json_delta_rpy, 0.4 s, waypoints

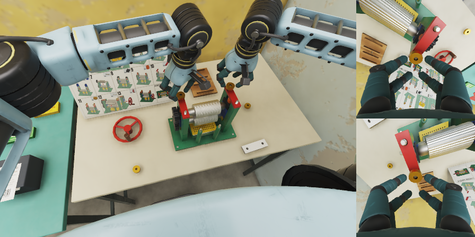R 456 -278 231, 17 -5 -98, 28 96 0, 33, tips 18 -25 131, 19 25 131, -19 15 128, -19 -15 128. L 455 -94 231, 14 10 -99, -53 85 1, 32, tips 19 25 131, 19 -23 131, -19 -14 128, -19 14 128. Base. Camera 119 -18 649, 48 -11 -87, -23 -97 0

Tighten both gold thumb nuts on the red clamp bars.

{"right": {"position": {"x": -2.7, "y": 14.4, "z": 4.9}, "rotation": {"roll": 0.1, "pitch": 0.1, "yaw": 51.2}, "grip": 0.29, "thumb": {"thumb_x": 0.0, "thumb_y": 0.3, "thumb_z": -0.1}, "index": {"index_x": 0.0, "index_y": 0.2, "index_z": -0.1}, "middle": {"middle_x": 0.0, "middle_y": 8.4, "middle_z": 2.5}, "ring": {"ring_x": 0.0, "ring_y": -7.8, "ring_z": 2.6}}, "left": {"position": {"x": -13.0, "y": 7.7, "z": 4.4}, "rotation": {"roll": -0.2, "pitch": -0.3, "yaw": 50.3}, "thumb": {"thumb_x": 0.0, "thumb_y": -0.9, "thumb_z": -0.1}, "index": {"index_x": 0.0, "index_y": -0.9, "index_z": -0.1}, "middle": {"middle_x": 0.0, "middle_y": -9.4, "middle_z": 2.5}, "ring": {"ring_x": 0.0, "ring_y": 8.9, "ring_z": 2.5}}}
